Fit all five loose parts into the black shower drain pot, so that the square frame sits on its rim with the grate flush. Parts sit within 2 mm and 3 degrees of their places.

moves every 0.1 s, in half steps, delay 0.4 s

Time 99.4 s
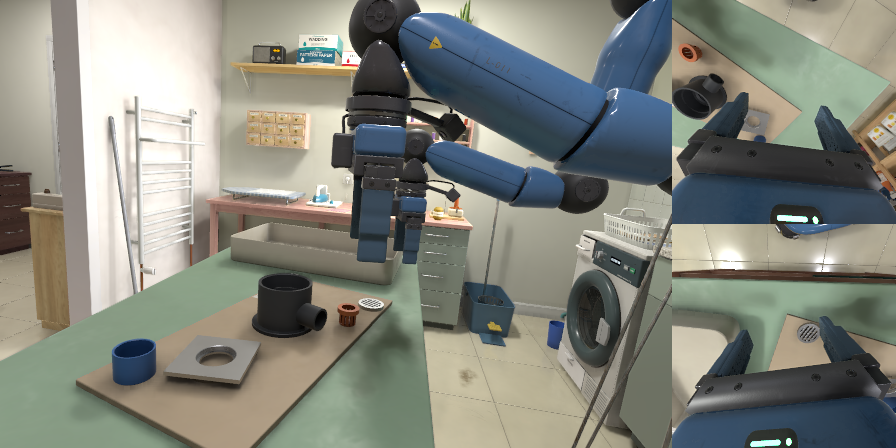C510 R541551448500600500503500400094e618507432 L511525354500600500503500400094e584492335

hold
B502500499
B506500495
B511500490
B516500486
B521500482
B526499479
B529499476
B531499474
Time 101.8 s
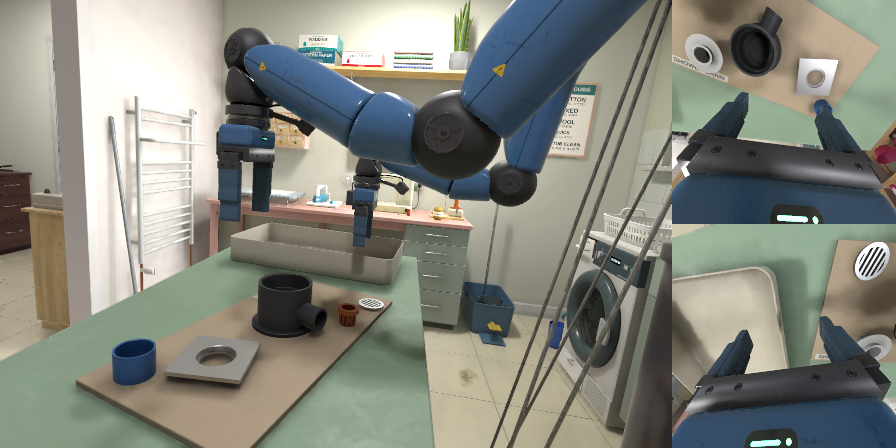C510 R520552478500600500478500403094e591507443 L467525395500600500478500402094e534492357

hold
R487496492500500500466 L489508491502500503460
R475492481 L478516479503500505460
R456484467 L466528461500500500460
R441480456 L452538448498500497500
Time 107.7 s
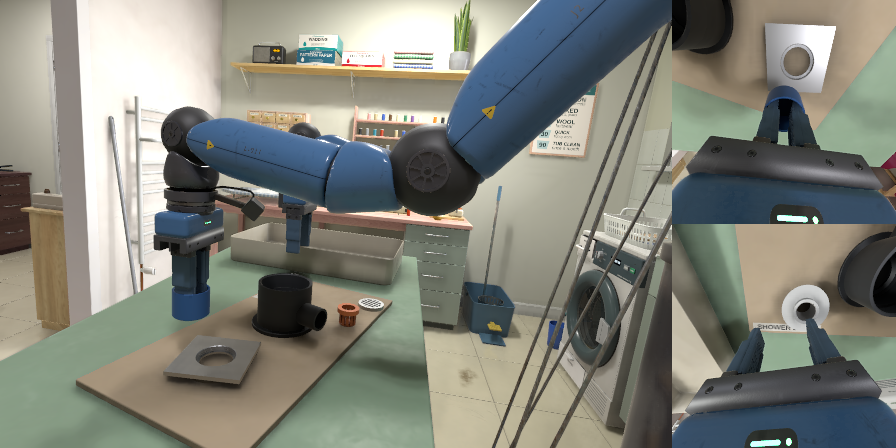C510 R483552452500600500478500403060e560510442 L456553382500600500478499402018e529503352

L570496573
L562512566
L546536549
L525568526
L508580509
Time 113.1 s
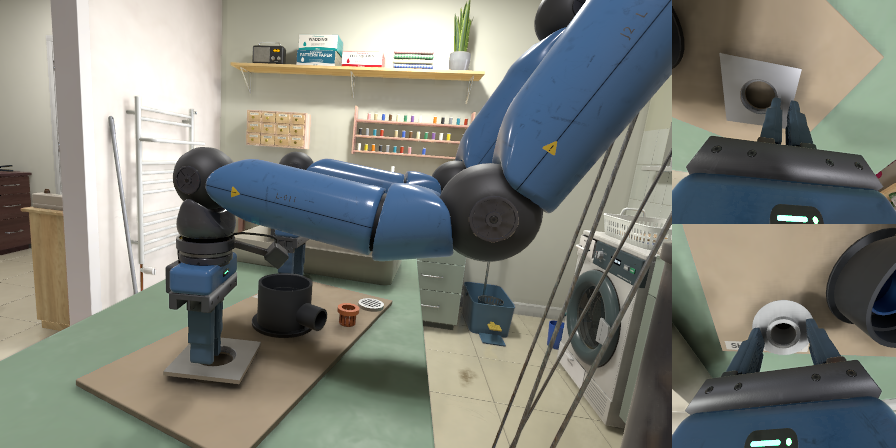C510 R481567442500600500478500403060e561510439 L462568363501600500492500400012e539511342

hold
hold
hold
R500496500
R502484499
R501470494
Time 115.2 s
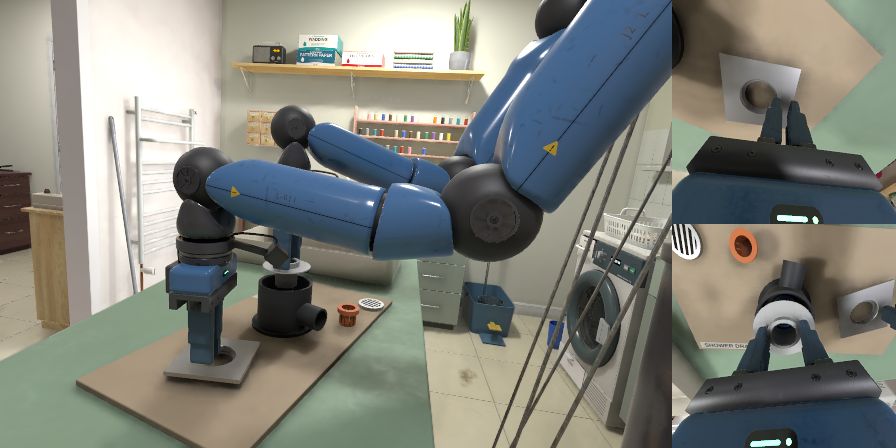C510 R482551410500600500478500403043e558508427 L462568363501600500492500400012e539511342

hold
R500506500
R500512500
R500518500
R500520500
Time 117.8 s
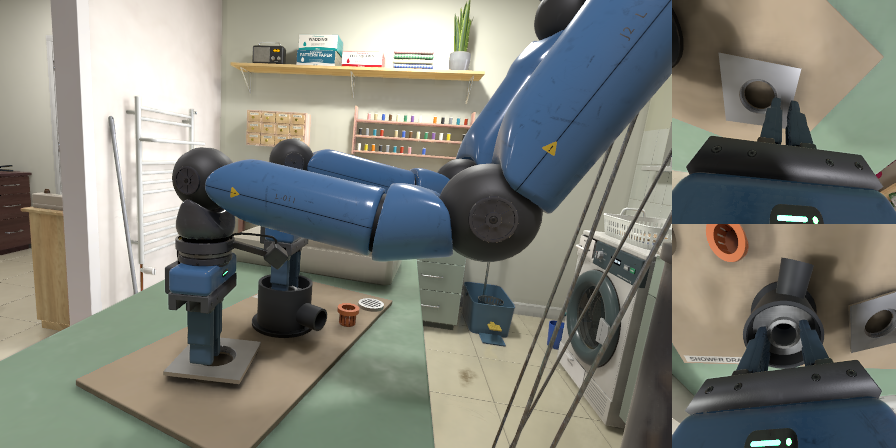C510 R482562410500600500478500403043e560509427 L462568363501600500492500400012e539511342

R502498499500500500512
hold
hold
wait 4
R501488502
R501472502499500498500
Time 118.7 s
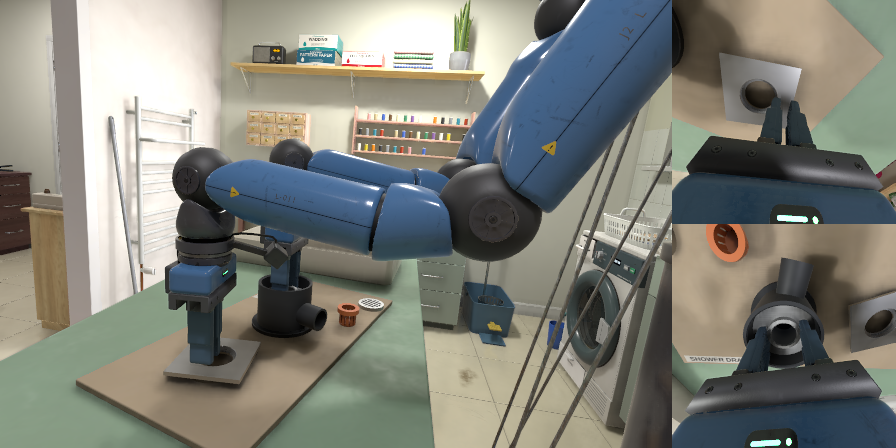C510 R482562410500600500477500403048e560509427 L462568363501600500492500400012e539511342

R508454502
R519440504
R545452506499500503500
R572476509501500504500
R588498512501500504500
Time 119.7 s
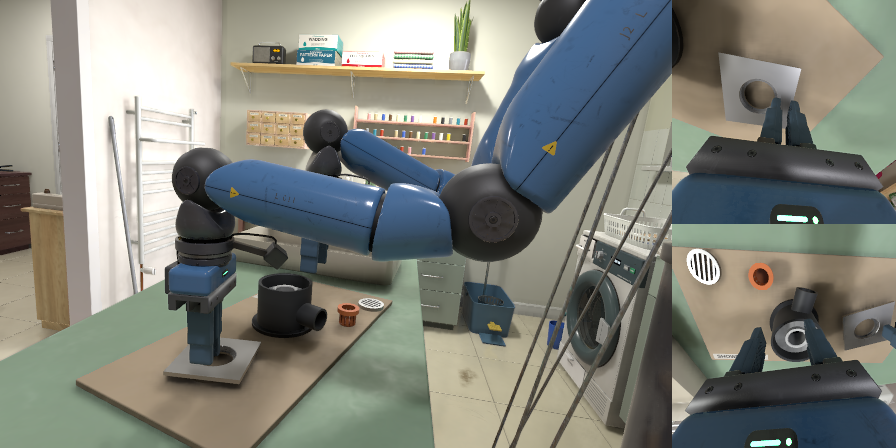C510 R499550412497600499478498403055e578517431 L462568363501600500492500400012e539511342

R507526500
hold
R500500500
hold
R500500500 L500500500500500500529
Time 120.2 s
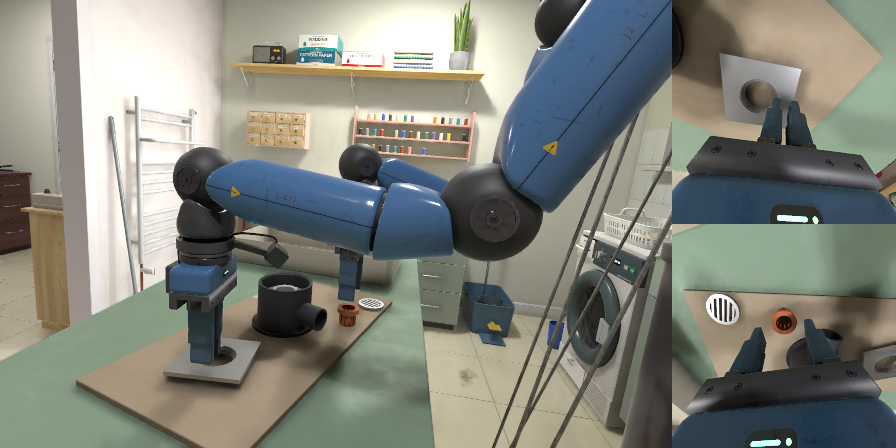C510 R511564414500600500478500403055e588519433 L462568363501600500492500400012e539511342

R500510500 L500500500
R500522500
R500526500
R500524500
R500516500
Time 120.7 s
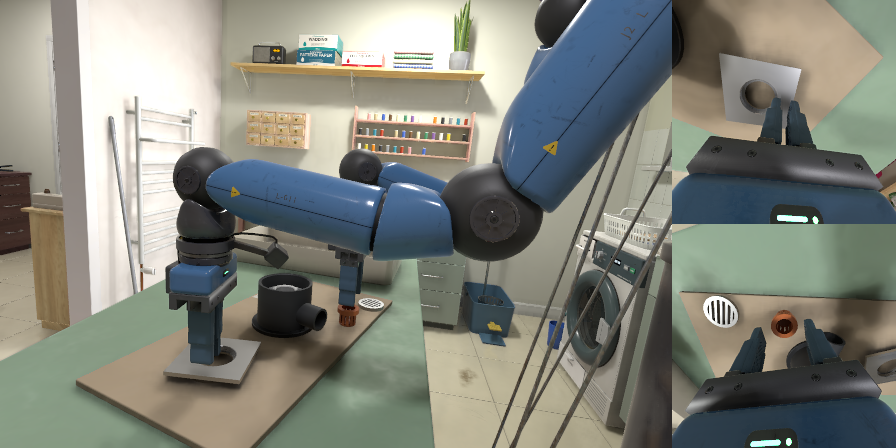C510 R511564414500600499478499403055e588519433 L462568363501600500492500400012e539511342

hold
hold
hold
hold
R502500499502500499475
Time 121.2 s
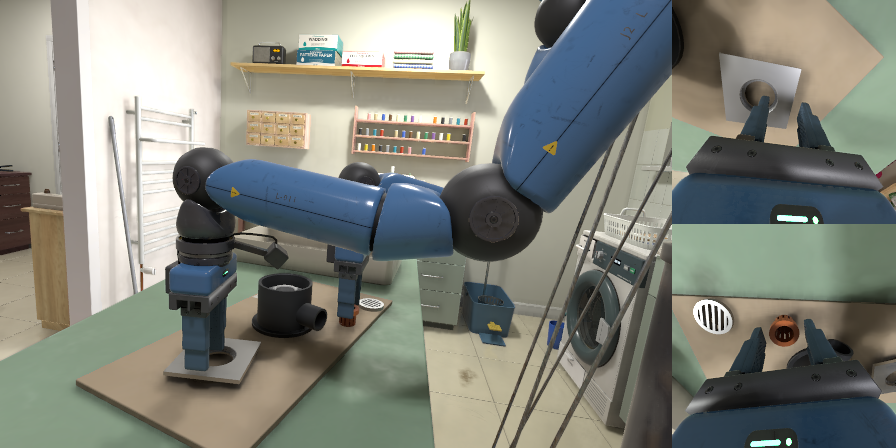C510 R511570414500600499478499403055e588519433 L462568363501600500492500400041e539511342

hold
hold
hold
hold
hold
hold
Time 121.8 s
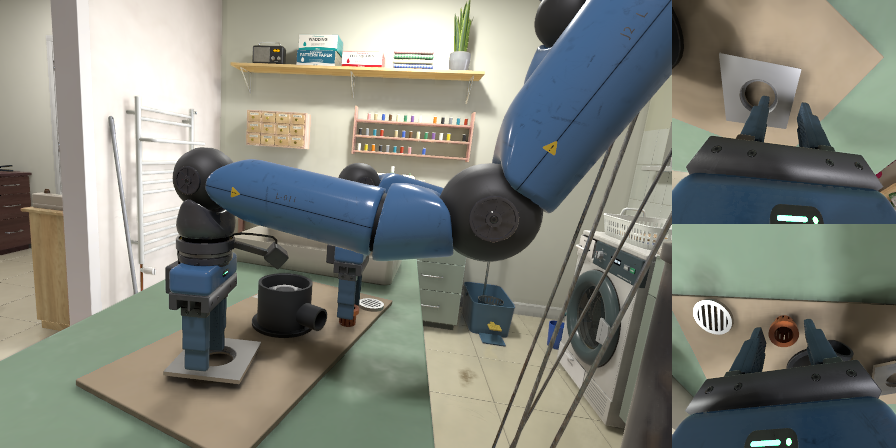C510 R511570414500600500478500403054e588519433 L462568363501600500492500400041e539511342

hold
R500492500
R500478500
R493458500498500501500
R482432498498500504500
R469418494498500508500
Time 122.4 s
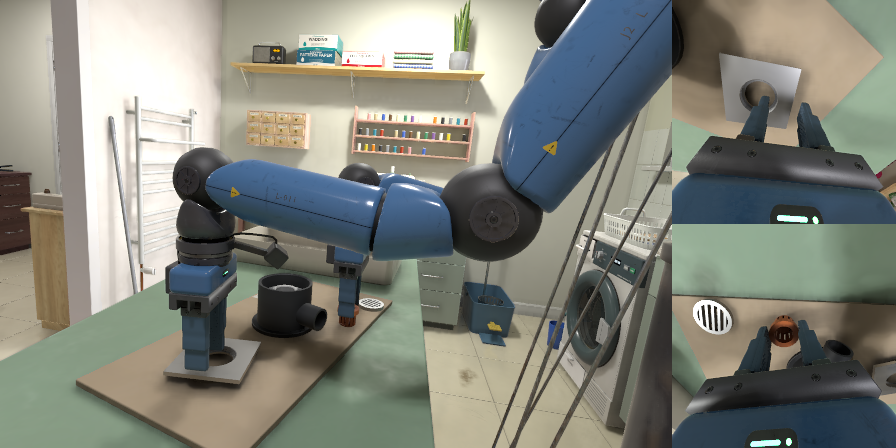C510 R511570414500600500478500403040e588519433 L462568363501600500492500400041e539511342

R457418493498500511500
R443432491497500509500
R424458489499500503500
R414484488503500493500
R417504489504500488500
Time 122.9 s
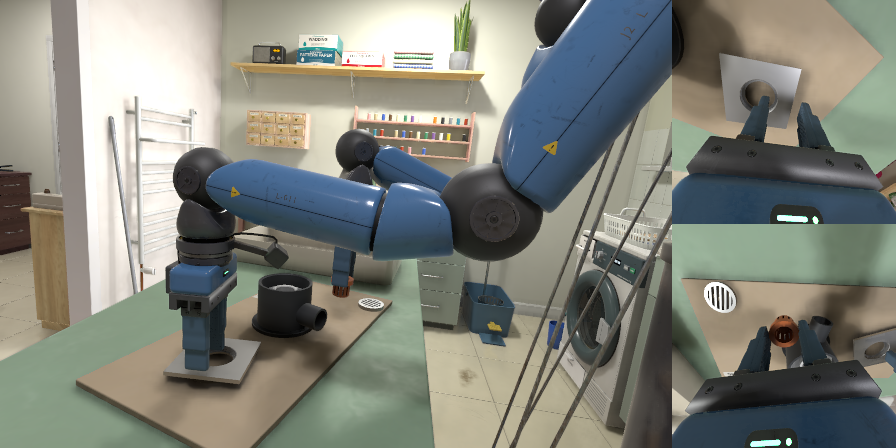C510 R505552413494600498478497403040e582518432 L462568363501600500492500400041e539511342

R433518490502500489500
R462528494
R489528498
R501516502
hold
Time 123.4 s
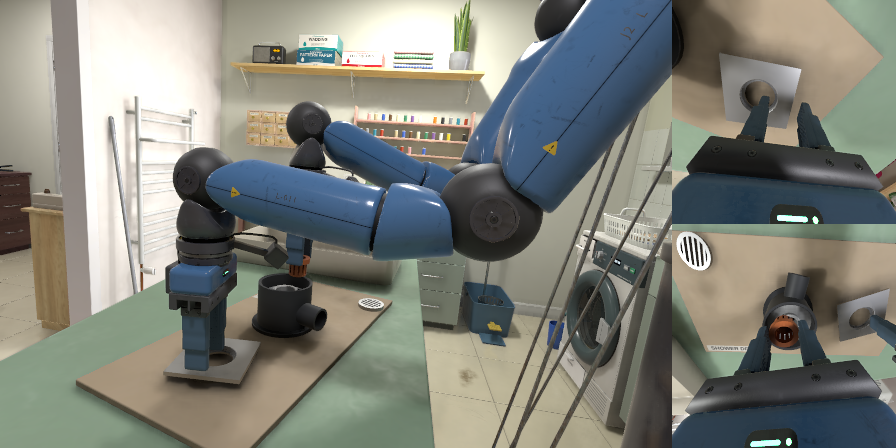C510 R484548410500600500478500403040e559509427 L462568363501600500492500400041e539511342

hold
hold
R499500498
hold
R501498497
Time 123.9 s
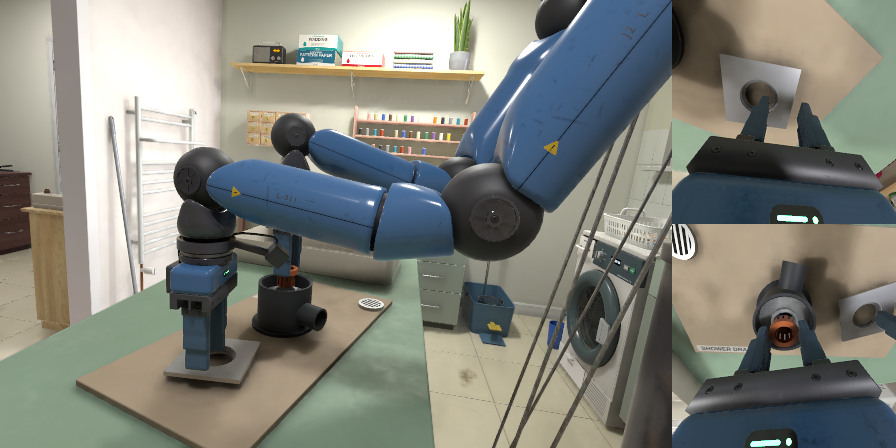C510 R482552410500600499478500403040e559508427 L463568363500600500492500400041e539511342

hold
hold
hold
R498506501502500499500 L500512500
R499514503 L500524500
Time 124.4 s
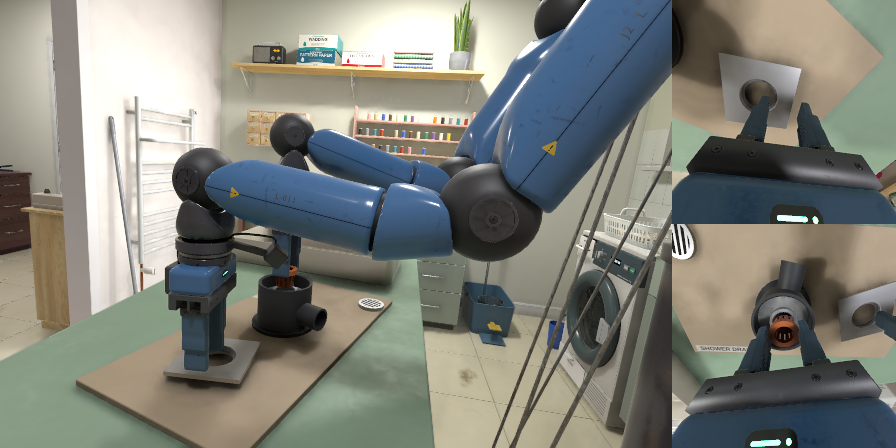C510 R482552409500600500478500403040e558508427 L462568363501600500492500400041e539511342

R501522502 L500526500
R501528502 L503522501
R500528500 L503512501
R502524499
R502514499
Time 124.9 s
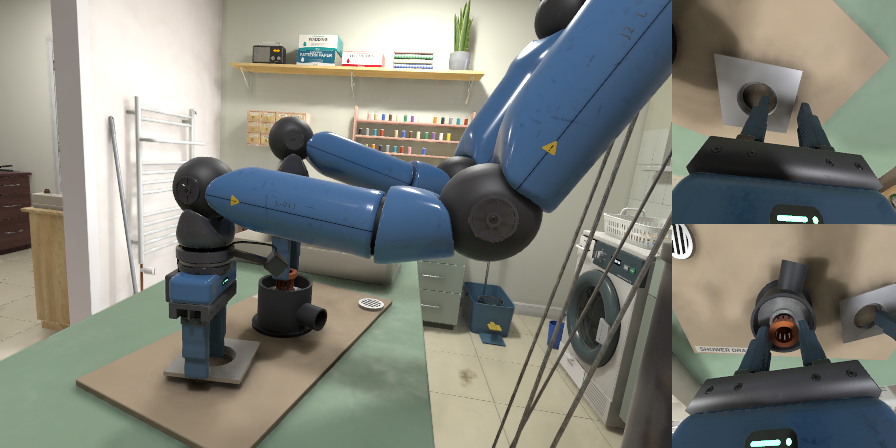C510 R482555410501600500478501403040e559508427 L462572363501600500492500400041e539511342

hold
hold
R500502500500500500516 L498500501500500500475
hold
hold
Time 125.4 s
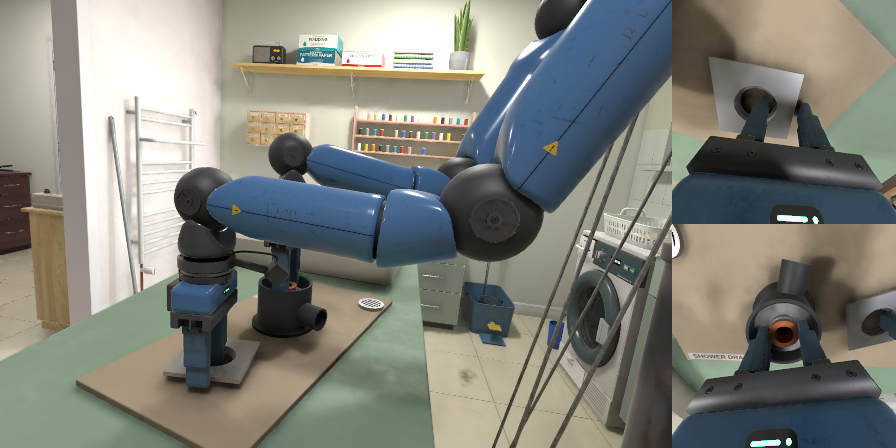C510 R482560410501600500478500403040e559508427 L463574363501600500492500400041e539511342

hold
hold
hold
R501490502 L502490499500502500500
R501472502 L501474502500504500500
R511456505 L506448515500510500500
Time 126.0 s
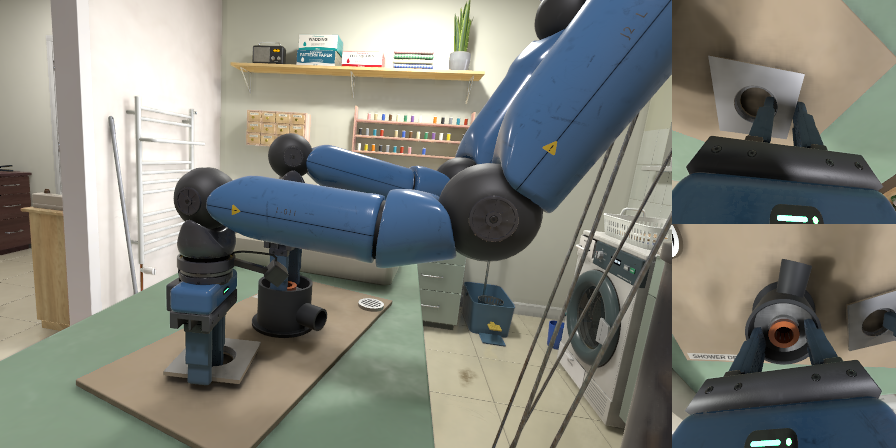C510 R482560410501600500478501403056e559509427 L462574363501600500492500400027e539511342

R527448515 L511424534500520500500
R550458531499500503500 L520418550500524500500
R571480546497500507500 L524422563500526500500
R586504555499500506500 L529440577502526499500
R587522557 L532468589502526499500
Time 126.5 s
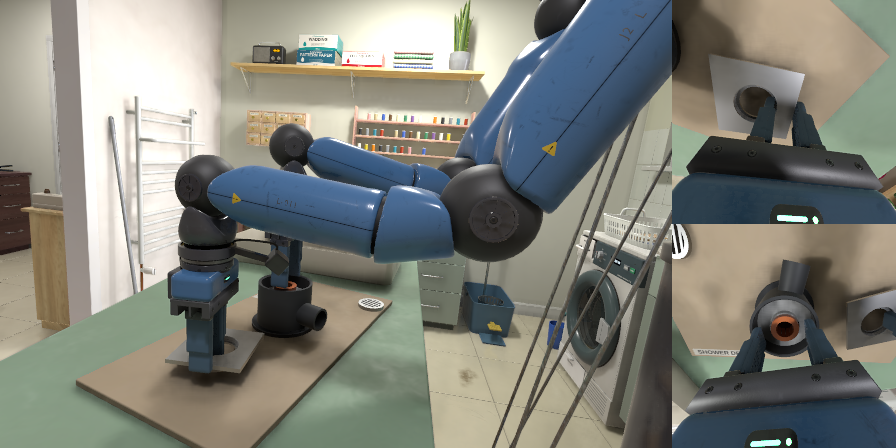C510 R483553411501600500478500403056e561510428 L463566365501600499486500401027e540511344

R585538553501500497500 L535488597500526500500
R580550549500500493500 L535496597500526500500
R576558547503500493500 L528502580502526499500
R572558545502500496500 L518508555502526499500
R560552534 L512506531503518501500
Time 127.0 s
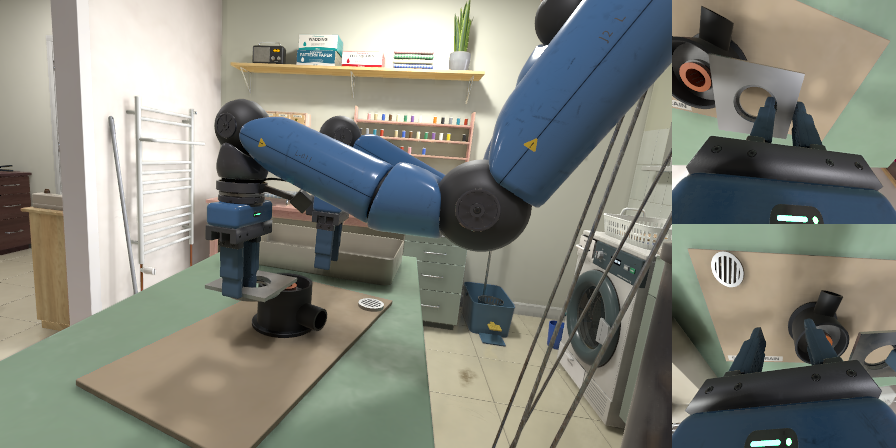C510 R504552424497600499478499402056e584518435 L471551386500600499462499408027e540509352

R538544520 L505500511503508501500
R518530509
R505512504
hold
hold
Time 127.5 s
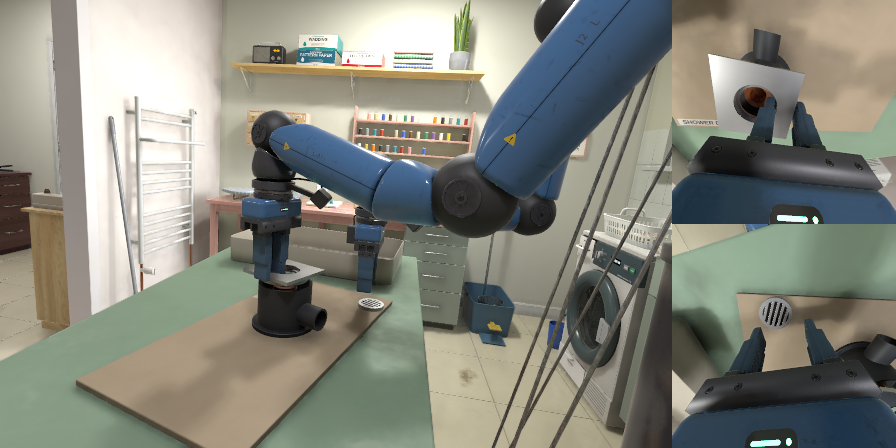C510 R523568436501600500478500402056e602520437 L476552402500600500443500418027e541508358

hold
hold
hold
R503498501
hold
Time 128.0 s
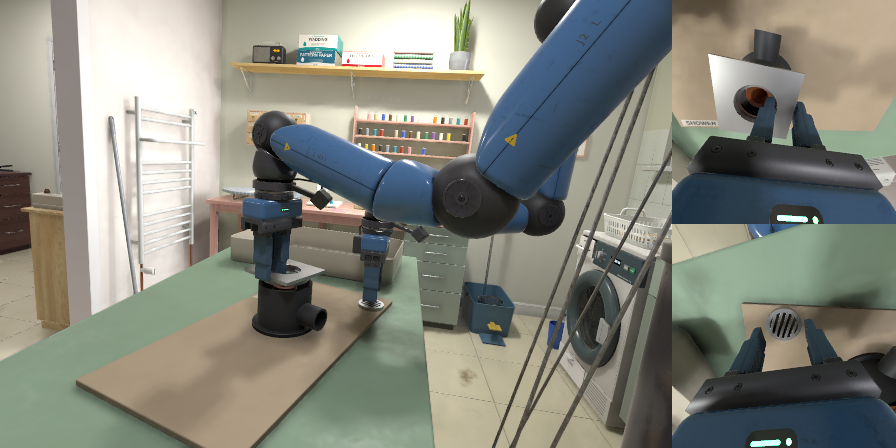C510 R524570436501600500478500402056e603520437 L476552402500600500443500418027e541508358

hold
hold
R500504500498500501513 L503502501
R500508500 L503506501500498500500
R502510499500500500500 L503512501
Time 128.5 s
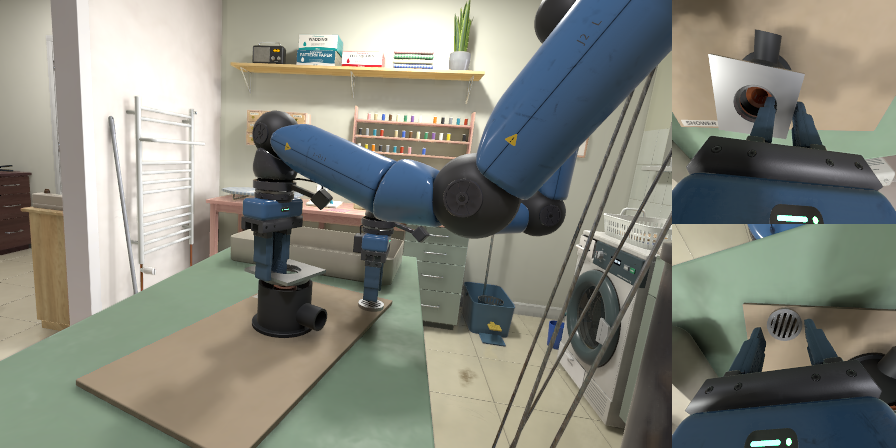C510 R524570436501600500478500402056e603520437 L476552402500600500443500418027e541508358

R502512499 L503514501
R500512500 L502514499
R500510500 L500512500
R500512500 L500506500
R500512500
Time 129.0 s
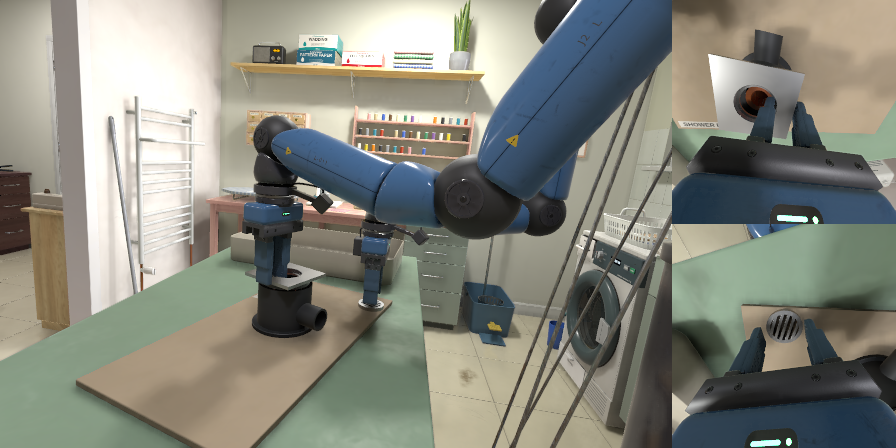C510 R524572436500600500478500402068e604520437 L477555402500600499444500417027e542508357

hold
hold
hold
R502500499500500500474 L502500499500500500510
L502500499500500500507
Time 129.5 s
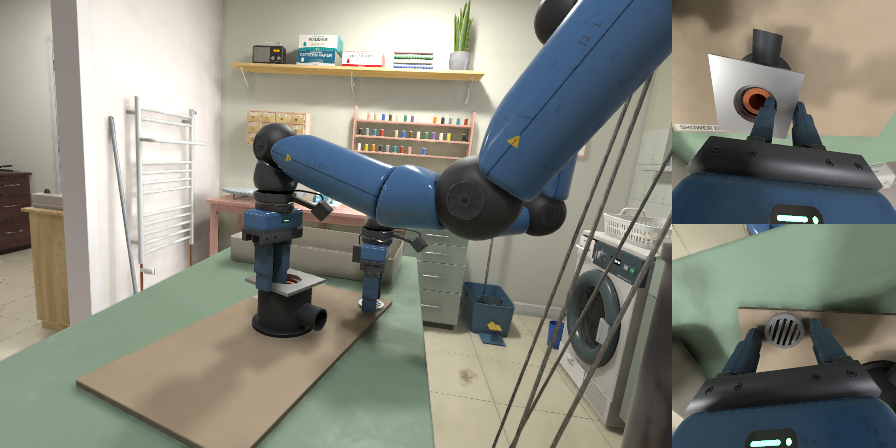C510 R524575437500600500478500402069e604520437 L477557402500600500444500417027e542508357

hold
L500500500
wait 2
R499490498 L501490497
R496474498 L499476496
R483454490 L496470476
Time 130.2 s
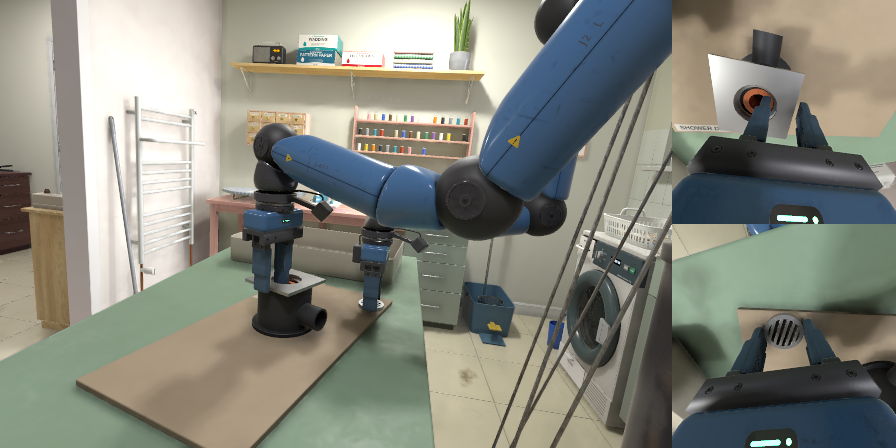C510 R524575436500600500478500402053e604520437 L477557402500600500444500417034e542508357

R465436478 L488474447
R449426467 L484486424
R440426461499500503500 L479496410
R436436459499500506500 L478502404
R436452459498500508500 L480504407
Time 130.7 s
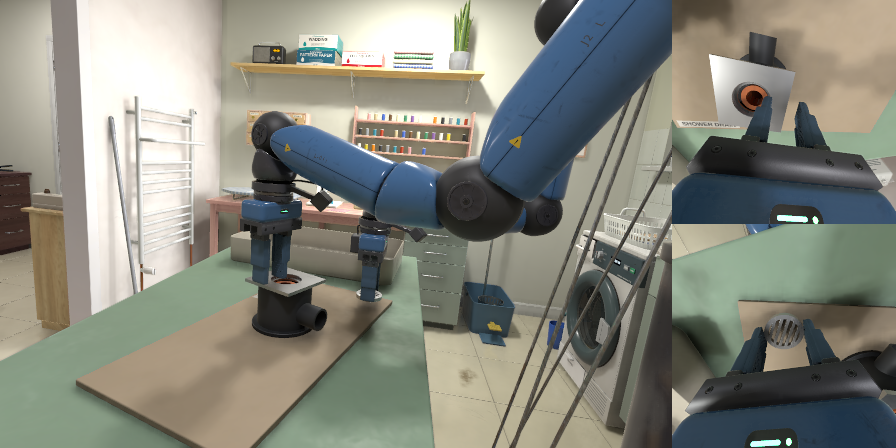C510 R520566434500600500478500403053e599520437 L476551396500600500444500417034e542509355

R432470457499500503500 L485504421
R427486453501500494500 L490502446
R420494451500500493500 L494502470
R418500447 L497502488
R429504454500500500500
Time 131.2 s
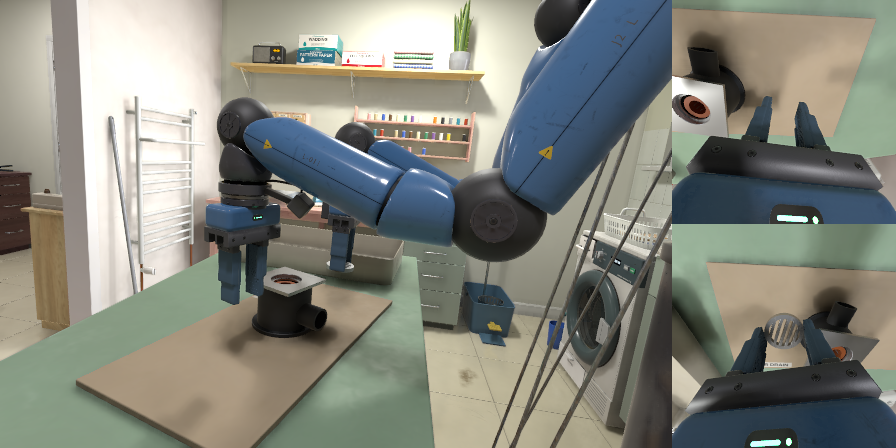C510 R502551423497600499478499402053e580517434 L470552372500600500444500417034e543512345

R452508470
R475508485
hold
hold
hold
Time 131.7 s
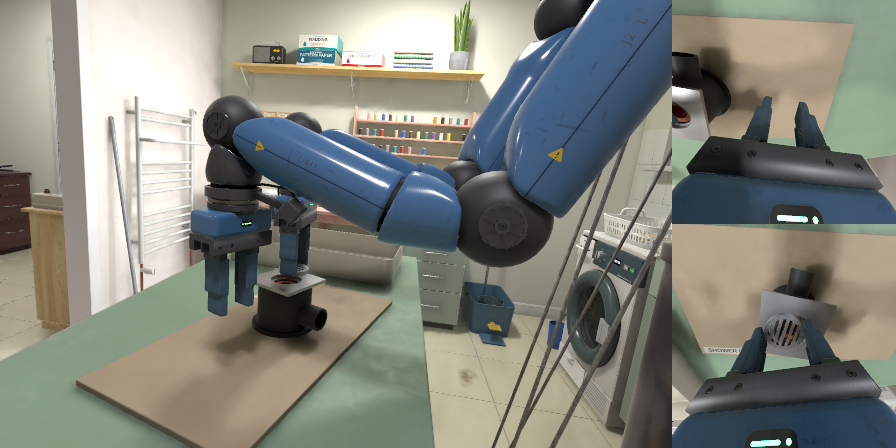C510 R483552410501600500478500403053e559509427 L469552368500600500444500417034e543512344

R500500500
hold
hold
R499500498 L499500498
hold
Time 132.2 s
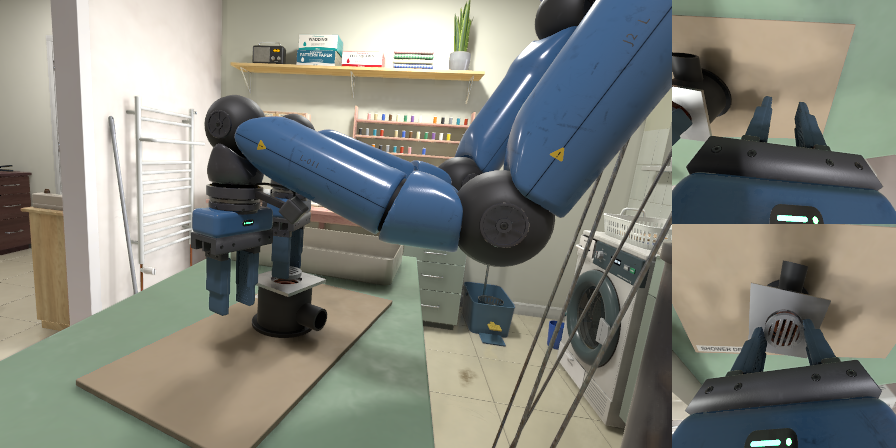C510 R482552410500600500478500402053e559508427 L469552368500600500444500417034e543512344

hold
hold
R501504502 L500500500500500500540
R503508501 L500500500500500500540
R503510501 L500498500500500500540
R502508499 L500498500500500500540
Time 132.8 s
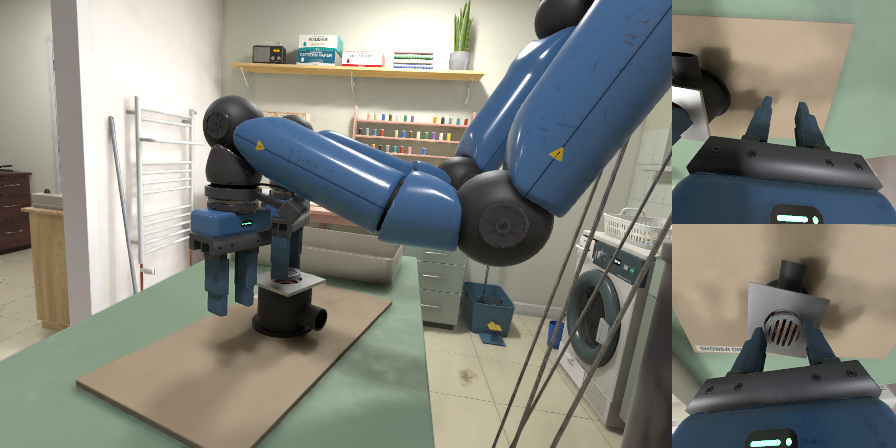C510 R482553410500600500478500402053e558508427 L469552368500600500444500417034e543512344

R500506500 L502498499500500500540
hold
L500500500
hold
hold
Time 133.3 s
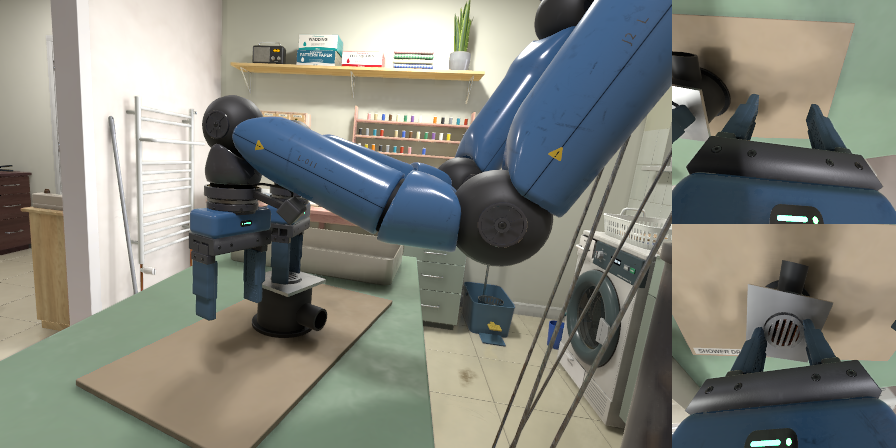C510 R482555410500600500478500402053e559508427 L469552367500600500444500417074e543512344

hold
hold
hold
R503496501
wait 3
R500500500500500500540
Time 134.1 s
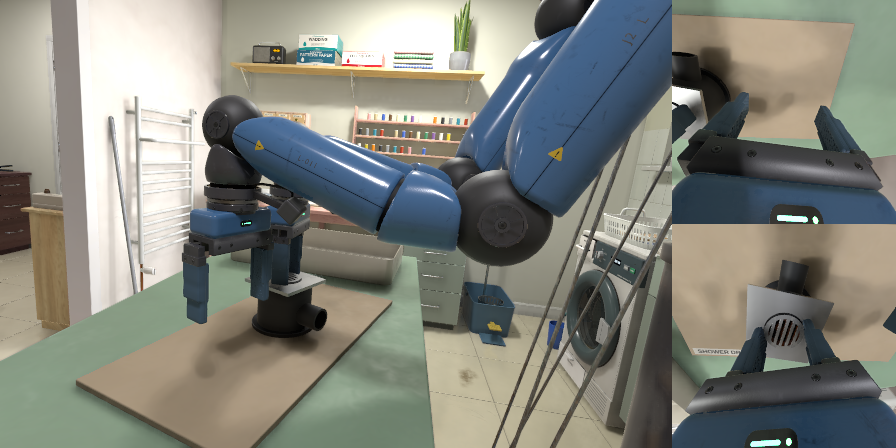C510 R482555410500600500478500402053e559509427 L469552367500600500444500417093e543512344

R500500500500500500540
R500498500500500500540
R500498500500500500537
hold
hold
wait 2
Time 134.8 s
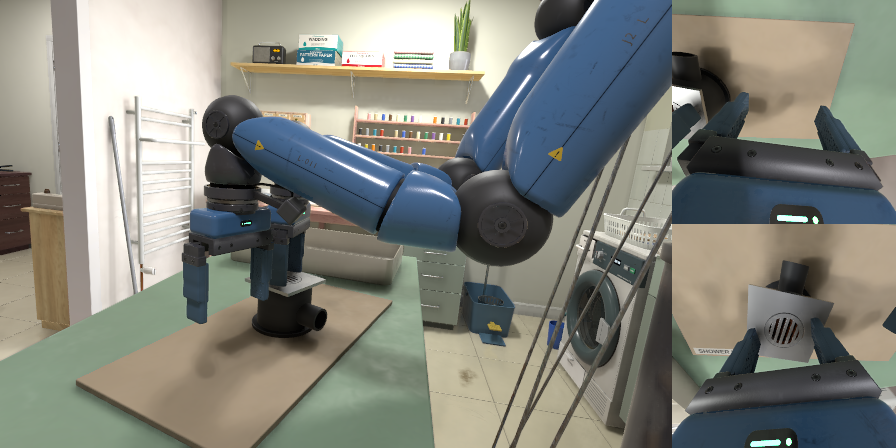C510 R482555410500600500478500402086e559509427 L469552367500600500444500417093e543512344

R502492499
R503478501
R505464511
R512454528499500503500
R521458549498500508500
R530474569498500511500
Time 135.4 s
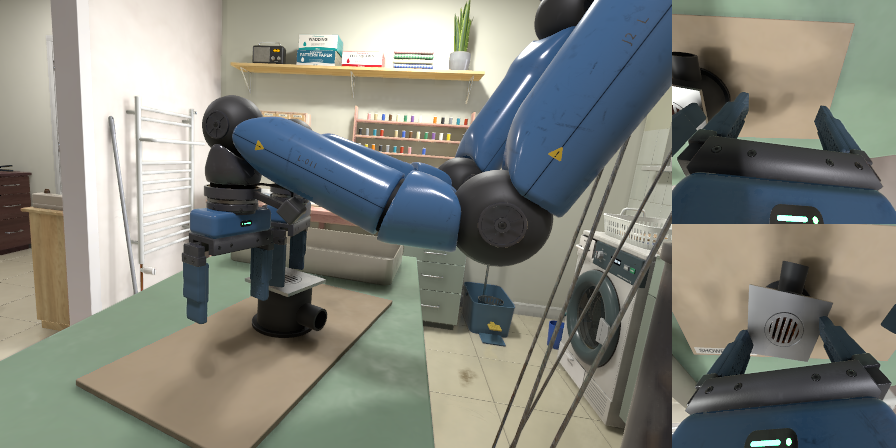C510 R482553410500600500478500402094e559508427 L469552367500600500444500417093e543512344

R534486578499500513500
R537490579501500512500
R531490566501500509500
R522494546
R511498526503500501500
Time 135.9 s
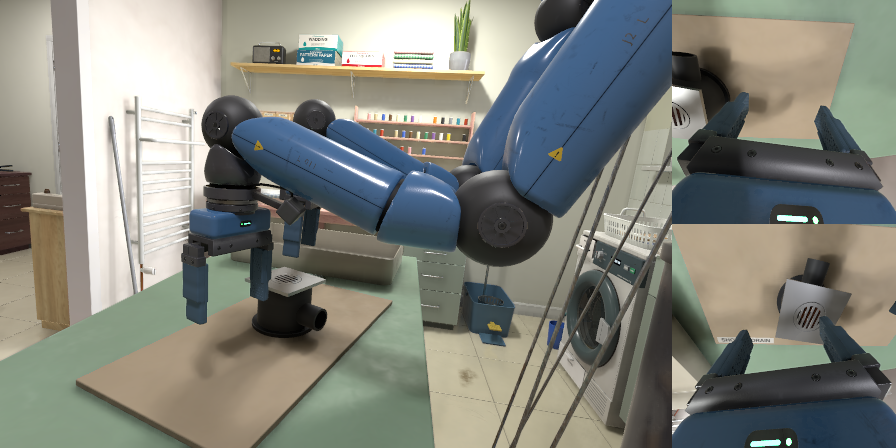C510 R489544425492600498478497402094e568513433 L469552367500600500444500417093e543512344

R504498509
hold
hold
R500500500
hold
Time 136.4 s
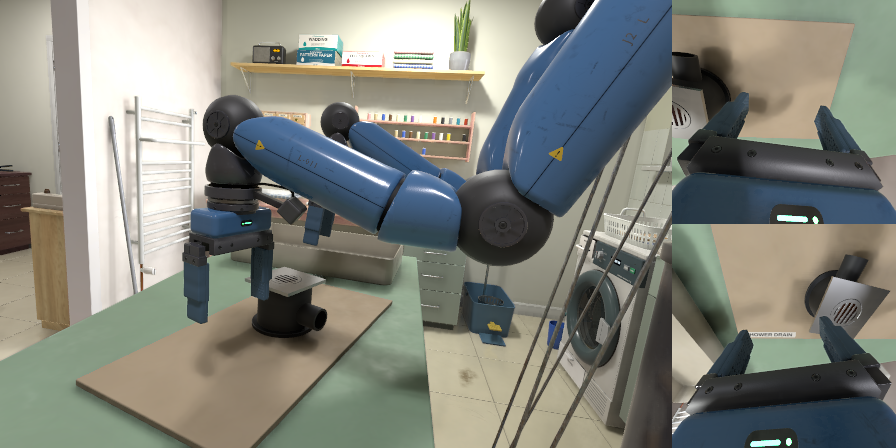C510 R494542436488599499478497402094e574516437 L469552367500600500444500417093e543512344

hold
hold
hold
hold
hold
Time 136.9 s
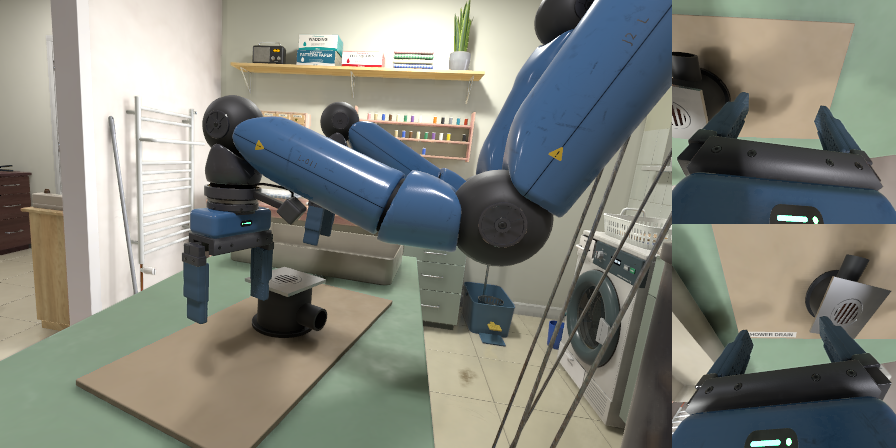C510 R494542436488599500478497402094e574516437 L469552368500600499444500417093e543512344

hold
hold
hold
hold
hold
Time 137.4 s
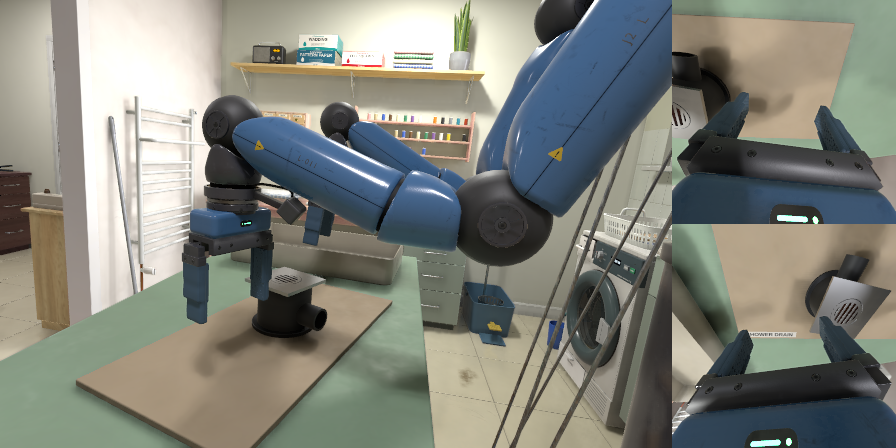C510 R494542436488599500478497402094e574516437 L469552367500600500444500417093e543512344

done
